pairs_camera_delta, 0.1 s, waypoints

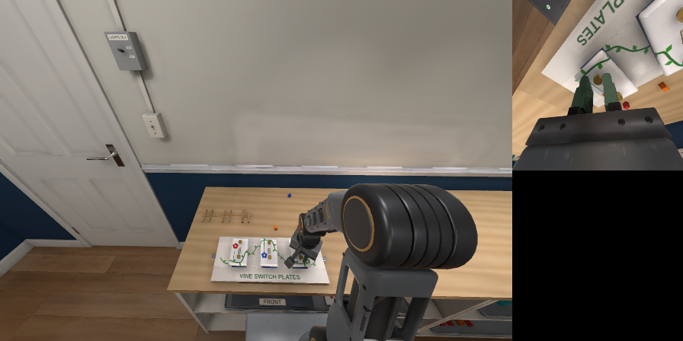R 174 319 645, 0 80 60, -83 -33 44, 20. Base. Camera 731, 0 -80 -60

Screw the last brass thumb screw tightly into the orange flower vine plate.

position x=+0 y=+4 z=+3 rotation rx=+0.0 ry=-13.8 rz=-10.4 | base forward=+0 left=+0 turn_left=+0.0
